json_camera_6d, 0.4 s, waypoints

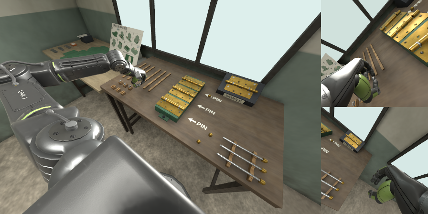R 477 105 174, 0 64 76, 60 -61 51, 22, tips 15 28 124, 23 65 125, 6 65 125, -10 40 66, -21 39 59. L -124 -131 645, -9 58 81, -60 61 -51, 6, tips 18 -32 107, 18 -60 108, 7 -45 63, -10 -43 56, -22 -42 51. Base. Head 37 50. Camera 1319, 0 -64 -77
{"right": {"position": [0.477, 0.105, 0.174], "rotation": [-0.797, -0.462, 0.388, 0.604, -0.609, 0.514], "gripper": 0.022, "thumb": [0.015, 0.028, 0.124], "index": [0.023, 0.065, 0.125], "middle": [0.006, 0.065, 0.125], "ring": [-0.010, 0.040, 0.066], "little": [-0.021, 0.039, 0.059]}, "left": {"position": [-0.124, -0.131, 0.645], "rotation": [0.791, 0.535, -0.295, -0.604, 0.612, -0.510], "gripper": 0.006, "thumb": [0.018, -0.032, 0.107], "index": [0.018, -0.060, 0.108], "middle": [0.007, -0.045, 0.063], "ring": [-0.010, -0.043, 0.056], "little": [-0.022, -0.042, 0.051]}, "base": [0.000, 0.000, 0.000], "head": [0.648, 0.871]}

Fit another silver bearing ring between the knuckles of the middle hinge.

{"right": {"position": [0.478, 0.105, 0.175], "rotation": [-0.797, -0.462, 0.388, 0.604, -0.609, 0.514], "gripper": 0.022, "thumb": [0.015, 0.028, 0.124], "index": [0.023, 0.066, 0.125], "middle": [0.006, 0.065, 0.126], "ring": [-0.010, 0.041, 0.066], "little": [-0.021, 0.039, 0.059]}, "left": {"position": [0.020, -0.118, 0.630], "rotation": [0.774, 0.605, -0.188, -0.604, 0.614, -0.508], "gripper": 0.000, "thumb": [0.019, -0.042, 0.101], "index": [0.020, -0.049, 0.103], "middle": [0.007, -0.045, 0.063], "ring": [-0.010, -0.044, 0.055], "little": [-0.021, -0.041, 0.051]}, "base": [0.000, 0.000, 0.000], "head": [0.647, 0.871]}
